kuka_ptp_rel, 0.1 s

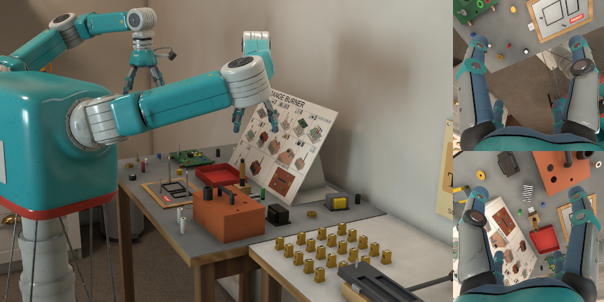R joints 95 76 -73 96 -73 98 132, 469 -342 252, 0 0 -100, 0 100 0, 126, tips 0 -73 123, 72 0 123, 0 72 123, -72 0 123. L joints 112 40 -72 92 -66 97 -12, 415 59 298, 0 0 -100, 0 -100 0, 126, tips 0 73 123, 73 0 123, 0 -73 123, -73 0 123. Torso joints 393. Base. Camera -669 -1303 638, 70 65 -30, 68 -73 0

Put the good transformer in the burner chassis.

R: PTP_REL {A1 -0.04, A2 0.13, A3 0.02, A4 0.08, A5 0.02, A6 -0.04, A7 -0.06}
L: PTP_REL {A1 0.07, A2 -0.10, A3 0.00, A4 -0.03, A5 0.02, A6 0.02, A7 0.08}
SET_base({forward 19.5, left -1.9, turn_left 2.19})
